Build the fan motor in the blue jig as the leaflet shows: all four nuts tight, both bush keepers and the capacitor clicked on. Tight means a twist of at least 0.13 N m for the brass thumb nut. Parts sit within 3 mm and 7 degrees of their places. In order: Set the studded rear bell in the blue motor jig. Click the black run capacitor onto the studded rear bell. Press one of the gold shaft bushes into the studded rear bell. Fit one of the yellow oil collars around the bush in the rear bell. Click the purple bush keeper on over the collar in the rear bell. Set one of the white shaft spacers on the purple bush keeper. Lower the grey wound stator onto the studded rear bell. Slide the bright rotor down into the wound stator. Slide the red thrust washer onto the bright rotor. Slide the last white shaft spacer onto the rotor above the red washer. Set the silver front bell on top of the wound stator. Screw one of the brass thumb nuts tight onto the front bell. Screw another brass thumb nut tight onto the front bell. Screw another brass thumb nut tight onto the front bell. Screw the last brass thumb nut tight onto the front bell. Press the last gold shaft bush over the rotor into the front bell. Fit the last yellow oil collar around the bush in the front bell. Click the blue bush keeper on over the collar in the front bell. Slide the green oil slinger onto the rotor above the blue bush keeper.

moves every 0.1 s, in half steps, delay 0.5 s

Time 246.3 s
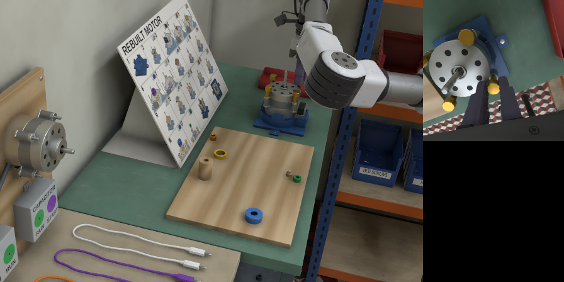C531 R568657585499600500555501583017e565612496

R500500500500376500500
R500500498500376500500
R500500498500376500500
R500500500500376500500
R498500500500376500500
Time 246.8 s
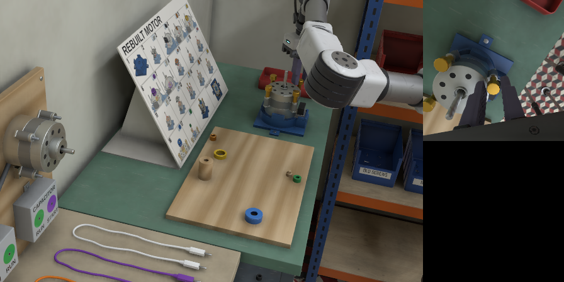C531 R568657585499600500586501551027e565611496

R500500500500376500500e507482495
R500500500500376502500e504490497
R500500500500376502500e498508498
R500500500500376500500
R500500500500376500500e498506498
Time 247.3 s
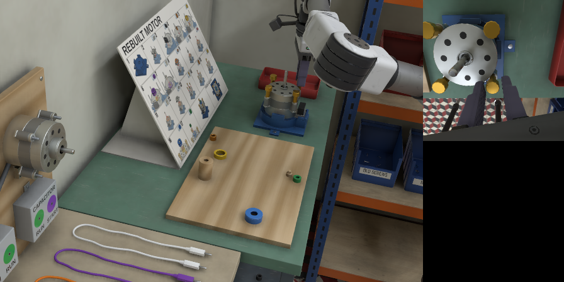C531 R568657585499600500494500600024e568601495

R500498500500376500500e500502498
R500500500500378500500e500502498
R500500500500376502500e500500502
R500500500500376502500e498504500
R500500500500376500500e498506498
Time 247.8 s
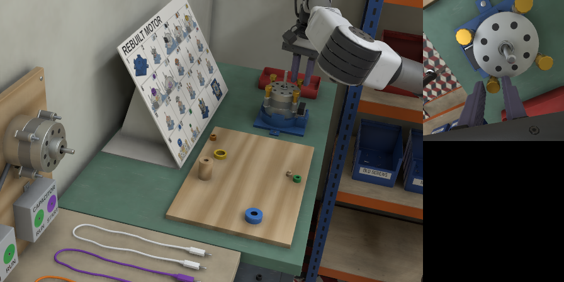C531 R568657585499600500408500539024e569598495

R500500500500376500500e502494500
R500500500500376500500e500502500
R500500500500378500500
R500500500500378500500e498504500
R500500500500376502500e500498500
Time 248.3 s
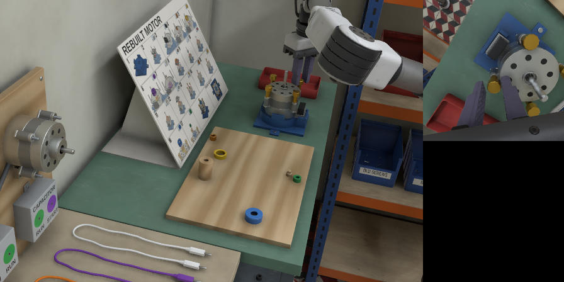C531 R568657585499600500423499436024e569599495

R500502500500376500500e502494500
R500500500500376500500e502496500
R500498500500384500489
R500500500500426500500
R500500500500470500500
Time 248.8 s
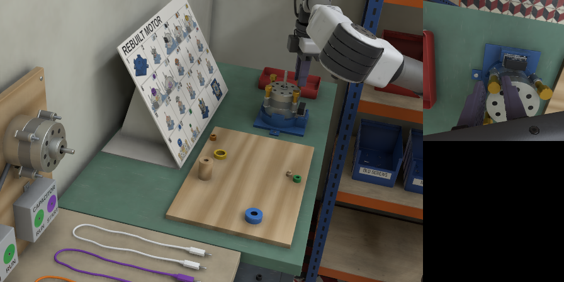C531 R568657585500600500522500402024e569598495

hold
hold
R500500500500500500495
hold
hold
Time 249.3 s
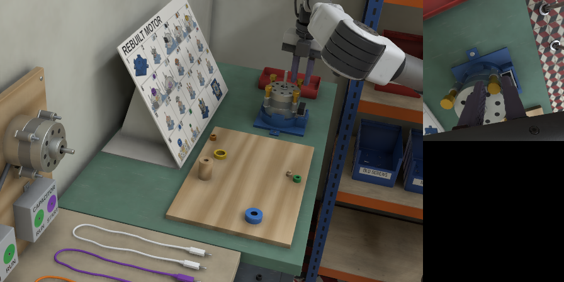C531 R568657585499600500593501463017e570595495

R500500500500550500500e490526500
R500500500500598500500
R500500500500622500500
R500500500500624500500
R500500502500624500500
R500500502500618500500e487542506
R500500502500592500500
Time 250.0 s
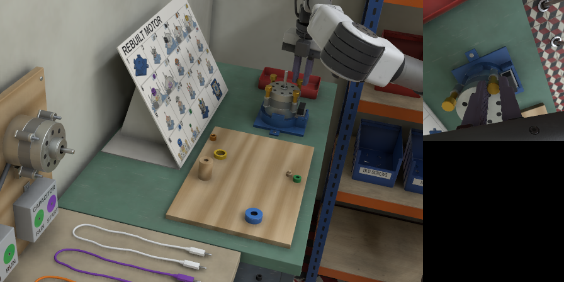C531 R568657585499600500584501446017e570597495

R498500502500562498500
R498500502500544500500
R498500502500540500500
R500500502502540500500
R500500502502546500500
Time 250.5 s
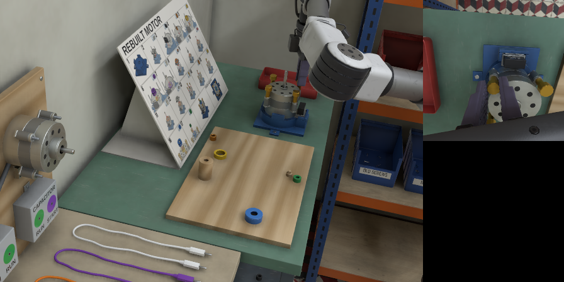C531 R568657585499600500494500400017e566607495

R500500502500574500500e498506502
R501500504500604500500e500496500
R501500504500620500500
R501500504502622498500e500498500
R501500504502624498500e502494500
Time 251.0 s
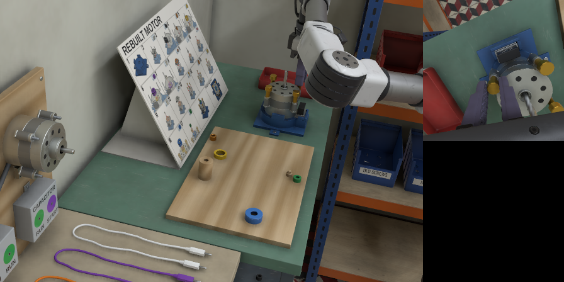C531 R568657585499600500455500411017e565611496

R501500504502624500500
R501500504502624500500e498508502
R501500504500624498500e500494500
R503500504500624498500
R503500504500624498500e499500504
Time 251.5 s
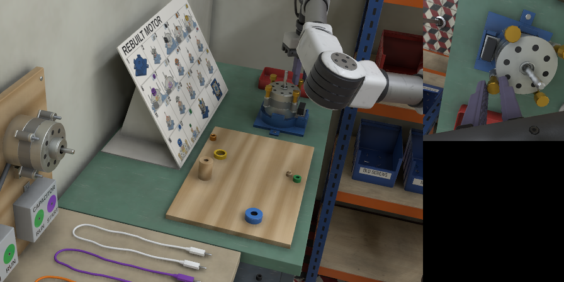C531 R568657584499600500401499485017e565612496

R503500504502624498500e500498502
R503500504502618498500
R503500504500592498500
R503500504500562498500e498504502
R502500502500544500500e505478495
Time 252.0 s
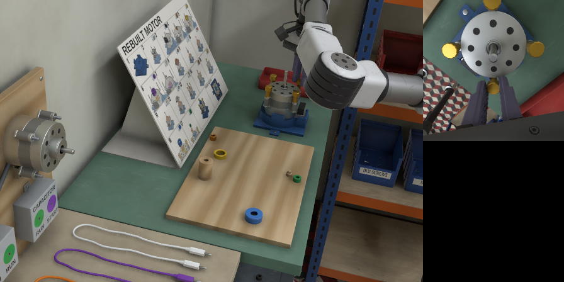C531 R568657585499600499442500581017e565612496

R502500502502540500500e507476493
R502500502502540500500
R502500502500546498500
R502500502500574498500
R502500502500604498500e500498500
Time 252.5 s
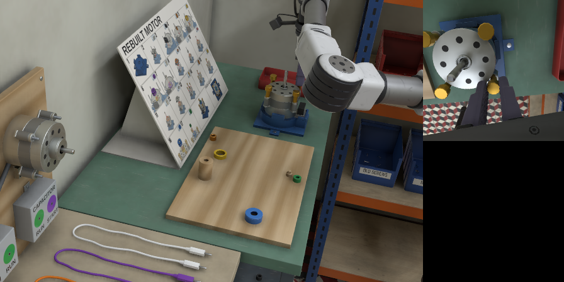C531 R568657585499600500519501598017e564614497

R502500502500620500500e502492498
R502500502500606500510
R502500502500526500507
R502500502500438500500
R502500500500388500500
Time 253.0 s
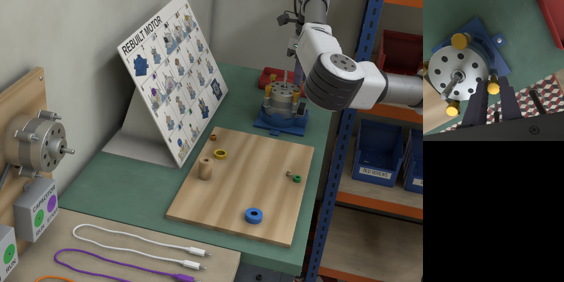C531 R568657585499600500565501576017e565613496

R500500498500376500500
R500500500502374500500
R498500500500376500500
R500500500500376500500
R500500500500376500500
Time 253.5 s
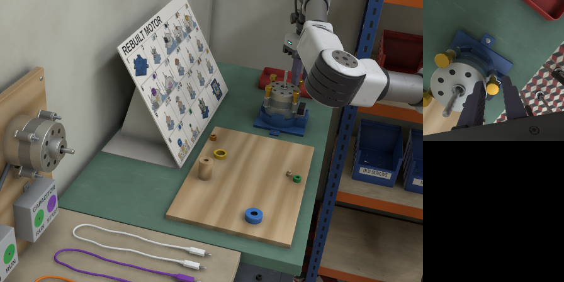C531 R568657585499600500580501560024e565611496

R500500500500376500500e508480497
R500498500500376500500e504490497
R500500500500376500500e502498498
R500500500500378502500e500500498
R500500500500378502500e498506498
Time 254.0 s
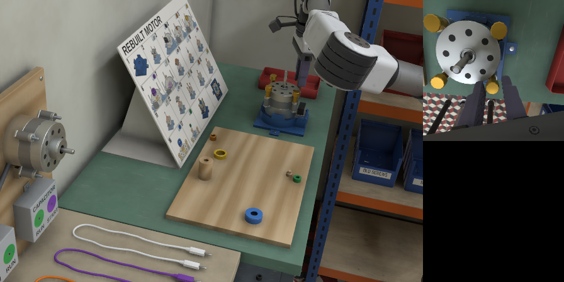C531 R568657585499600500482500598024e568602495

R500500500500376500500e498506498
R500500500500376500500e502496500
R500500500500376500500e500502500
R500500500500376502500
R500500500500376500500e500502498
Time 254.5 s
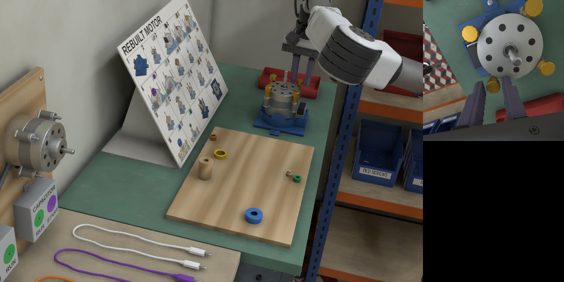C531 R568657585499600500404499530024e569598495

R500500500500376500500e500500500
R500500500500376500500e498506498
R500500500500376502500e500498500
R500500500500378500500e498506500
R500500500500378500500e500502498
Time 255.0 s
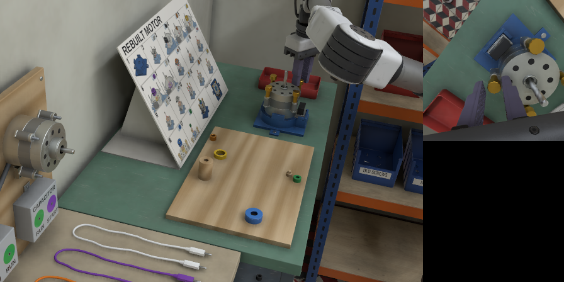C531 R568657585499600500431499428024e569598495

R500500500500376500500
R500500500500376500500e514462502
R500500498500384500485
R498500500500424500500
R500500500e502494502
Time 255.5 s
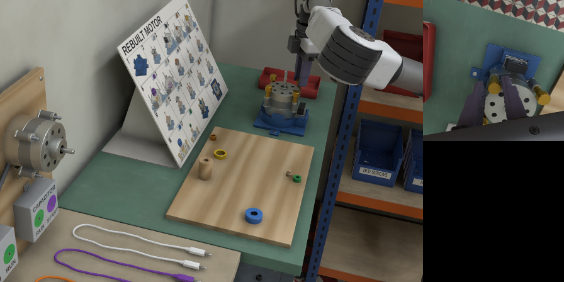C531 R568657585500600500532500405024e569598495

R500500500500496500500
hold
hold
R500500502500534500500
R500500502500570500500
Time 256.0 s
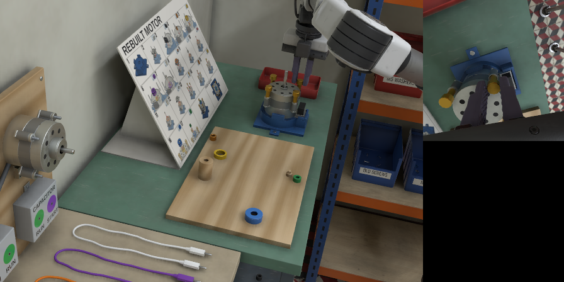C531 R568657585499600500594500465017e572591495

R500500502500598500500
R500500502500612500500
R500500502500622498500e482548501
R500500502500624498500
R500500502500622498500
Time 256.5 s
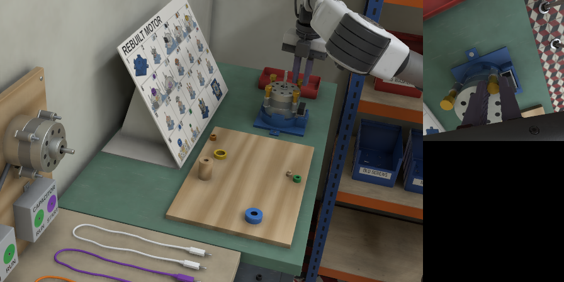C531 R568657585499600500588501452016e571593495

R500500502500616500500
R500500502500592500500
R500500502500562500500
R500500502500546500500
R500500502500542500500
